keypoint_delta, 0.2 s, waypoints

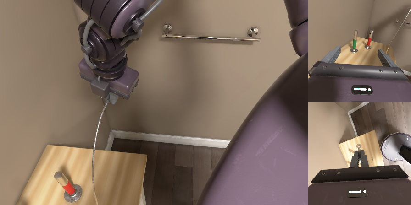R -115 383 366, -17 95 26, 89 26 -37, 5. L -324 625 -45, -23 11 97, 97 -6 24, 110. Camera 1582, -2 74 67, 100 3 0

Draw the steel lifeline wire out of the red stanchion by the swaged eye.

R479492454501503493492500498 L500500500500500500500499500
